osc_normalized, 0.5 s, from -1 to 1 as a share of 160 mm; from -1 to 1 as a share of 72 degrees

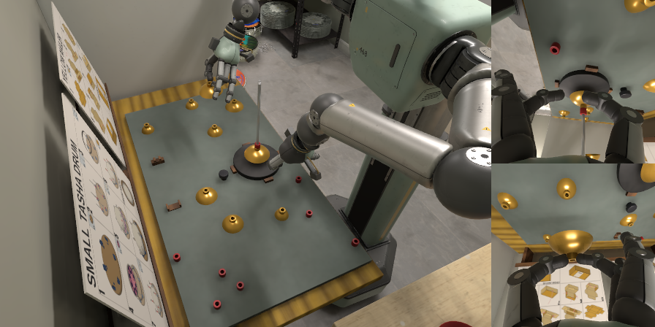R 536 -217 1096, 52 11 -85, -15 99 3, 10, tips 0 -16 129, 23 78 145, 0 12 131, -23 78 145. L 405 63 980, 2 -43 -90, 99 14 -4, 24, tips 0 22 129, 23 -95 136, 0 -20 131, -23 -97 134. Base. Camera 731 629 1680, -23 -63 -74, -94 34 0

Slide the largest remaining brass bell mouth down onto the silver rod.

[-0.230, 0.225, 0.397, -0.002, -0.004, 0.289, 1.00, 0.000, 0.000, 0.000, 0.000, 0.000, 0.000, 0.000, 0.000, 0.000, 0.000, 0.000, 0.000, -0.241, 0.228, -0.203, -0.083, 0.025, -0.163, 0.61, 0.000, 0.000, 0.000, 0.000, -0.017, -0.011, 0.000, 0.000, 0.000, 0.000, 0.002, 0.008, 0.000, 0.000, 0.000]
